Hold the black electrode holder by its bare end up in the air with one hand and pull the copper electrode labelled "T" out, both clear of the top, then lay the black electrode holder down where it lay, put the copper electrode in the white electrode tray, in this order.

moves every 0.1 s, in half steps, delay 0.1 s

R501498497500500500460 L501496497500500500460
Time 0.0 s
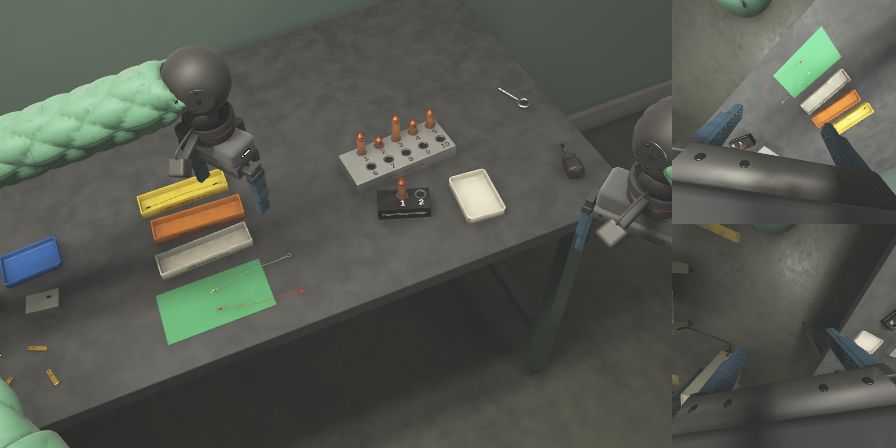C552 R576684372500600500418500557110e634647261 L445694420500600500418500557110e327664383

R491502508498502504460 L513504508502504499460e515500514
R477508527493508512460 L530516526502508496460e527502525
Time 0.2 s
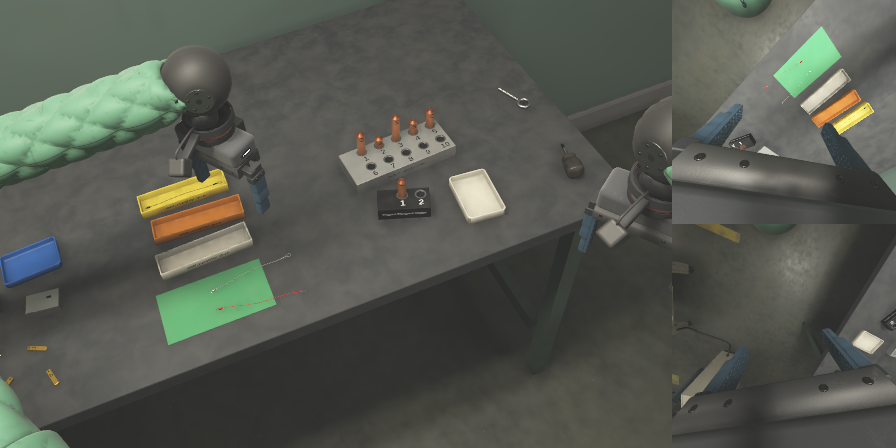C552 R576684373499600499418500558080e634647262 L446694420500600500419500558110e327664383

R464516551488512518460 L548530542504514492500
R454524565486516522468 L561538555505520489500
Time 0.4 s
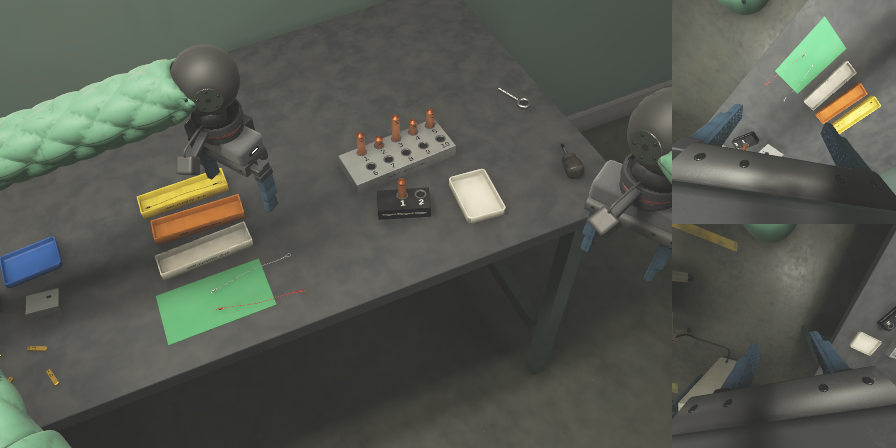C552 R572686378493600495421497561062e632649268 L450698425503600501422501562110e330664386

R446526570484518523500 L570544561508522487500
R448524569484518526500e462532594 L572546560508524487476e550484534
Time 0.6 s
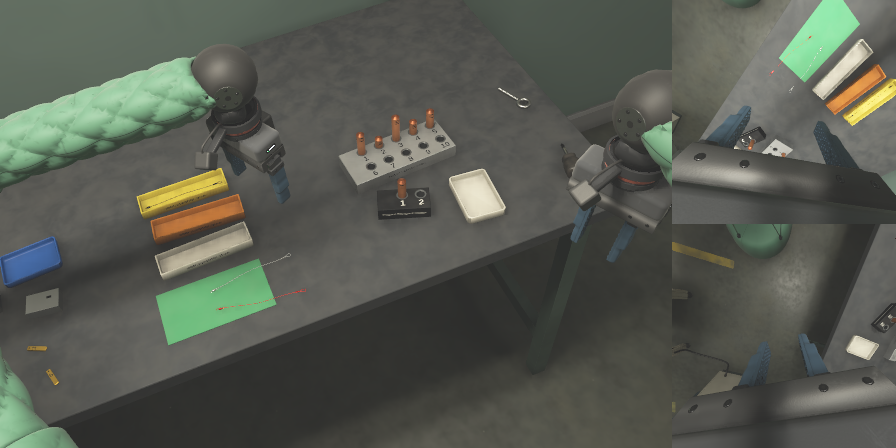C552 R566689386484598489426495567038e628652278 L458703432507600503427503568070e335663390

R445522571482518527500e457534594 L573546557509526484500e552486535
R444522574484518526500e454542596 L574548559510528483500e554492536
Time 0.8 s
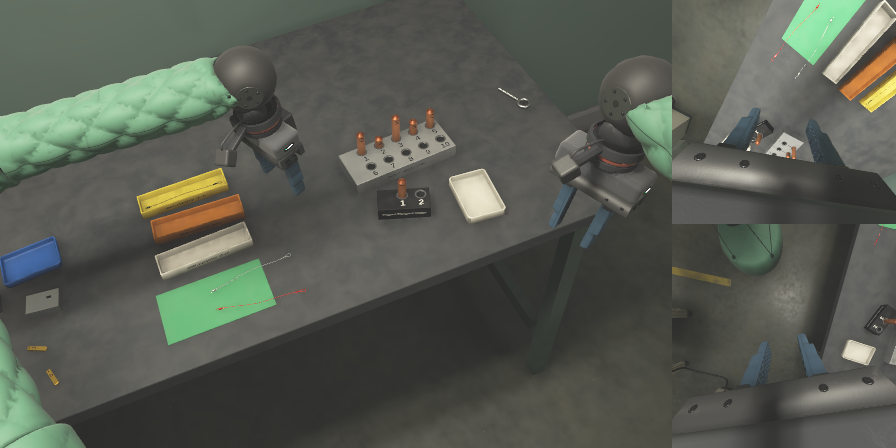C552 R560692394474595484431493572038e624654287 L466708439512599504434505575065e340661393

R443524577484518526500e451550596 L572552560510530483500e554502536
R445524576484518526500e451552591 L571554558509530482500e555508535
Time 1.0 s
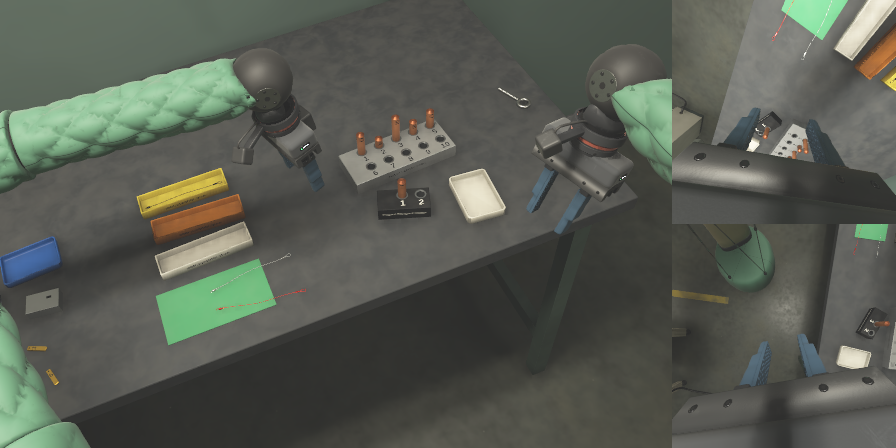C552 R554694403464591480437492577038e620658295 L473714445518598506443506582065e345661396

R443524577483520528500e445556590 L570554554509532482500e551512536
R443522577483520528500e441558588 L566554547511532480500e548520535
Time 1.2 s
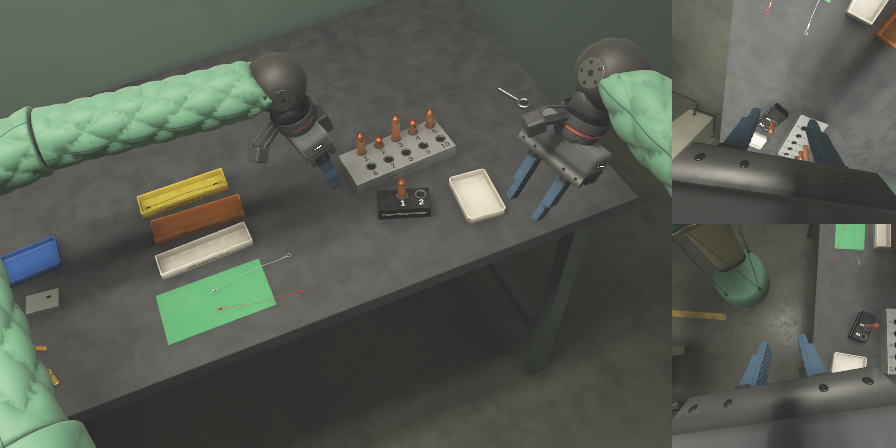C552 R548697411453585477443491582038e614663304 L481721452525597506453507588065e350662399

R447522575484518526500e437560586 L557552538511532480500e543526531
R444520574484518526500e432558582 L552550530512532482500
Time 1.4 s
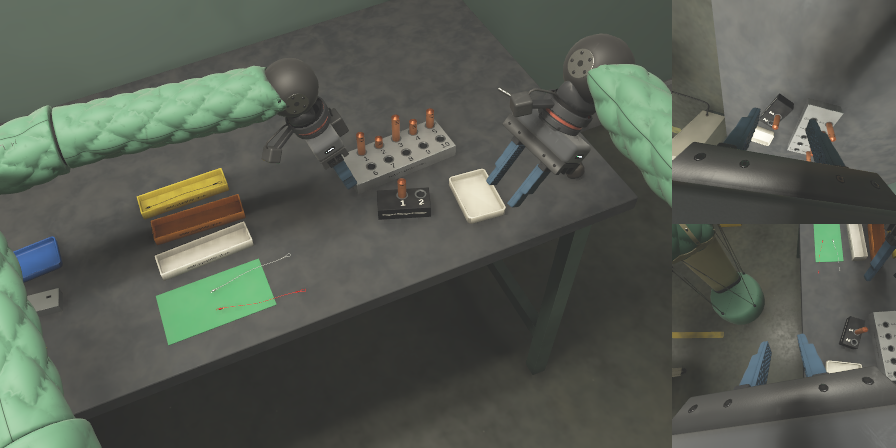C552 R542700420444579474450492586038e609668312 L487727456532595506465506593065e353664402

R443520577484520526500 L546548525510532483500
R446520578484520526500 L540546519509532482500
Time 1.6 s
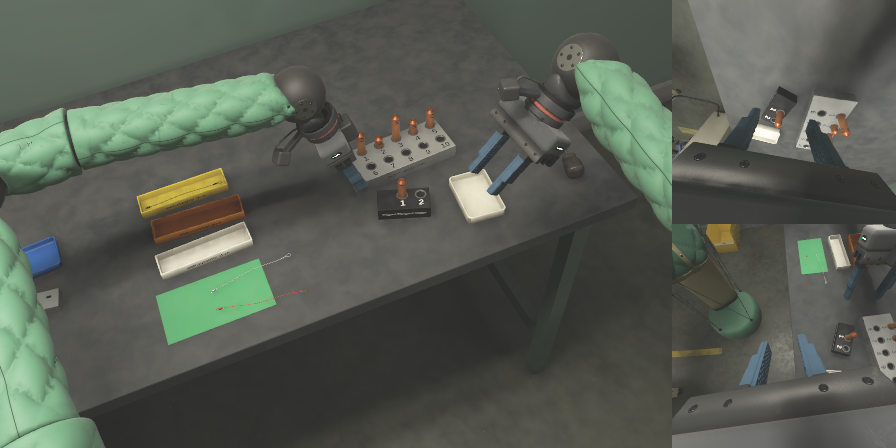C552 R536702429435571474457494590038e602674319 L492733460538592505476505597065e356667404

R448520574485518525500e417580581 L532540512508528483500
R448520574485518525500e409584579 L523536506509524484500
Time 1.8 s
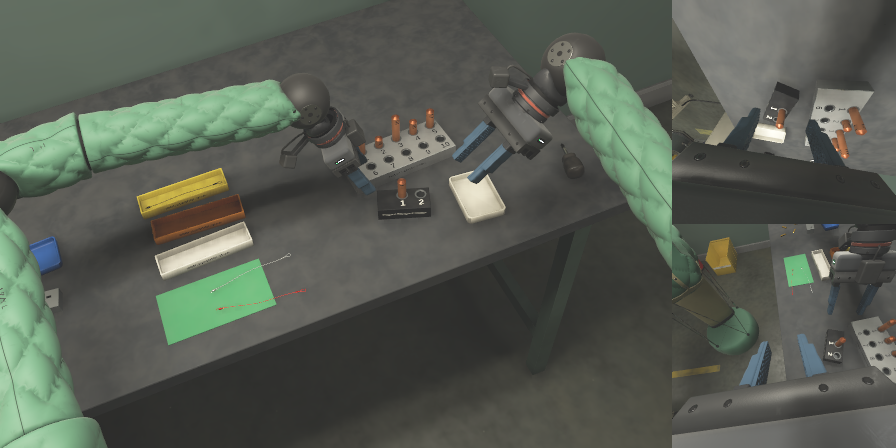C552 R530705437427563474463496593038e595681326 L495738461544590503487503599065e357671406

R455516562486516522500e411574565 L517524500507518488500
R465512548488512518500e414564556 L511516498504514492500
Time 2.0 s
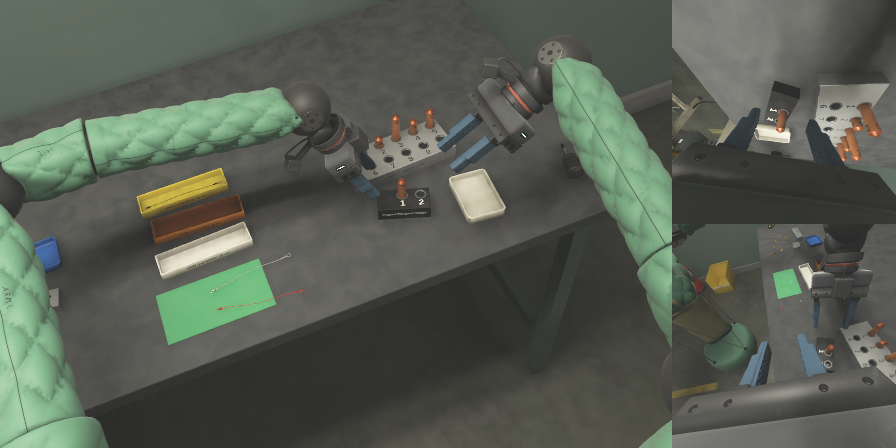C552 R524707446419554475470499595038e587688332 L497742462549587501496501600065e357673407

R477508530493508512500e430548543 L507506496504510495500
hold
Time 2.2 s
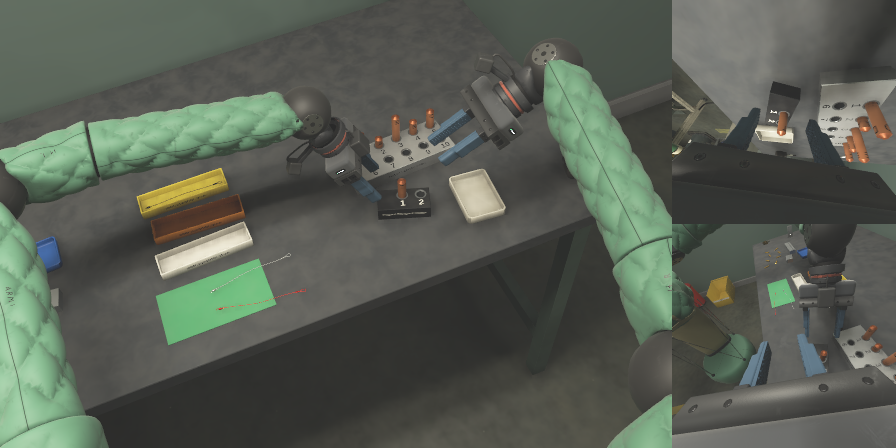C552 R522708449417550476472500596038e582693336 L498743462550587501499500600065e357674407

R499498498501502502500
L502492496
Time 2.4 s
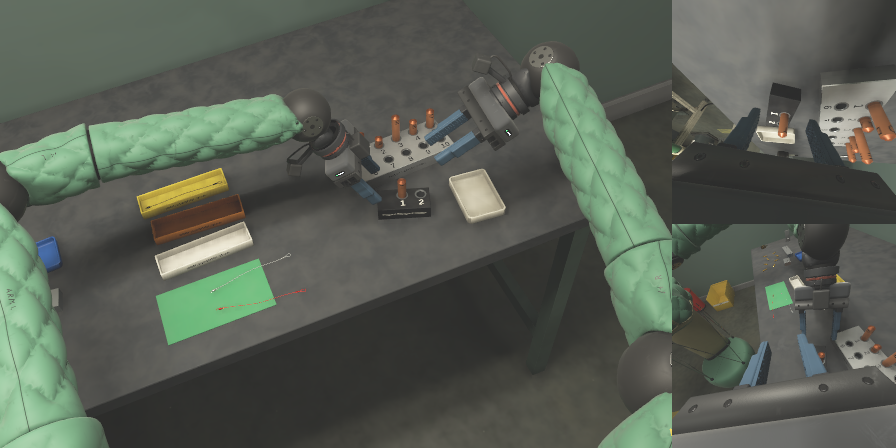C552 R522708449417550477473500596038e582693336 L498743462550587501499500600065e357675407

hold
hold
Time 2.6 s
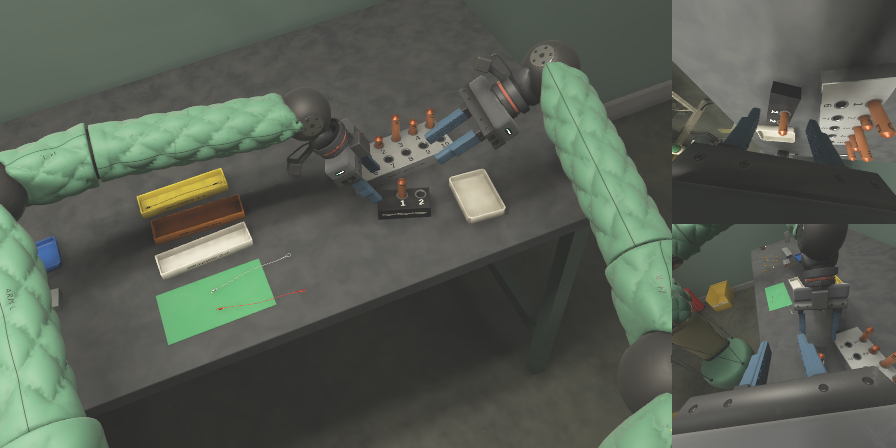C552 R522708449417550477473500596038e582693336 L498743462550587501499500600065e357675407

hold
R503494493 L502494496
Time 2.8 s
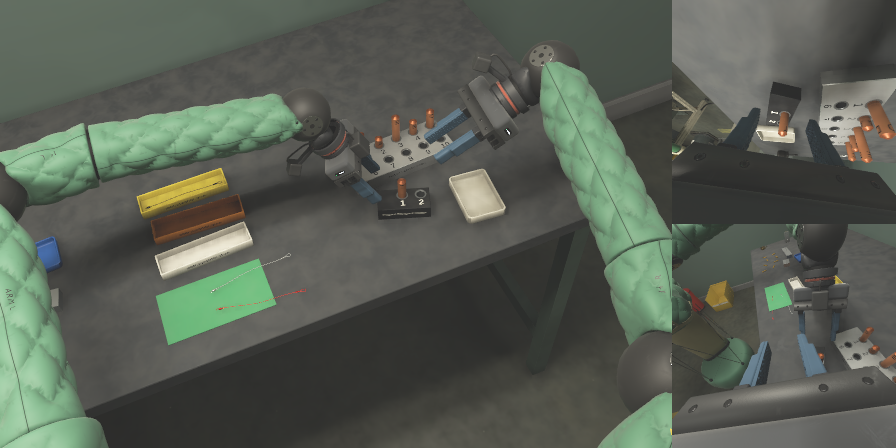C552 R522708449417550477473500596038e582693336 L498743462550587501499500600065e357675407

R502494492
L501494494
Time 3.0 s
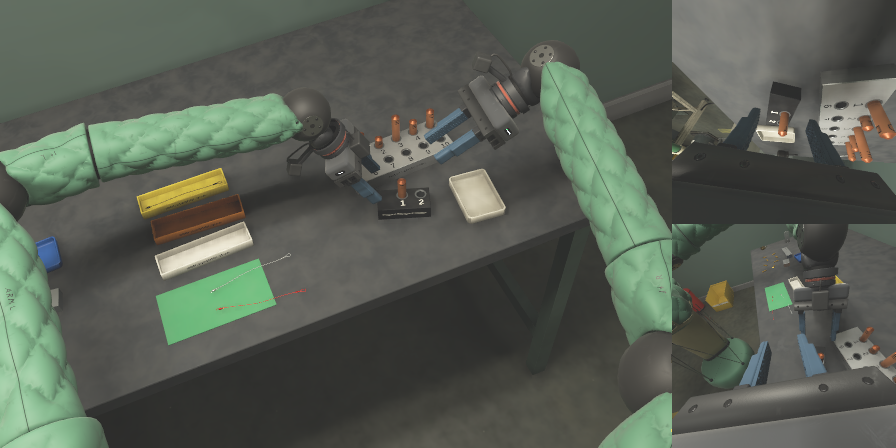C552 R522708449417550477473500596038e583693335 L498743462550587501499500600065e357675407

R499496496
hold
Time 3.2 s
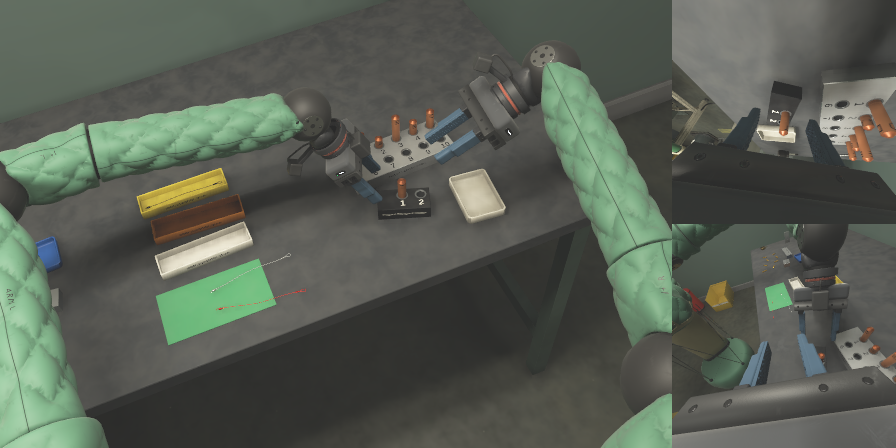C552 R522708449417550477473500596038e583693335 L498743462550587501499500600065e357675407

L501498497
L507512496
L510526493
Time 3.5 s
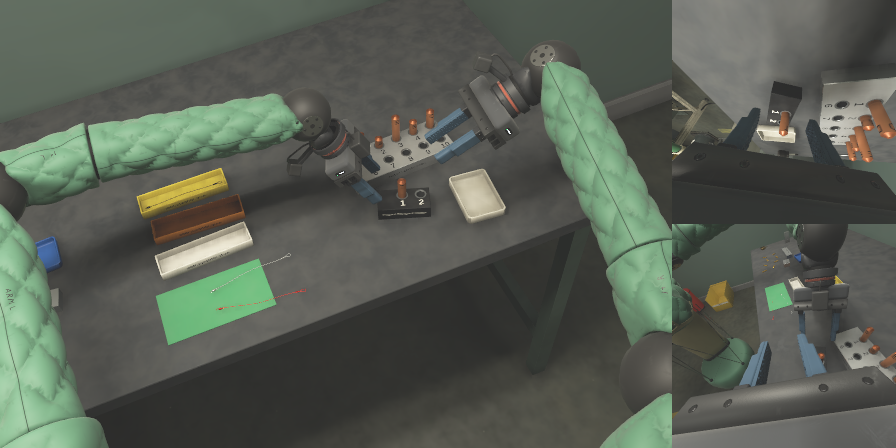C552 R522708449417550477473500596038e583693335 L498743462550587501499500600065e358675407

L514538493e530510516
L515542494e533508516
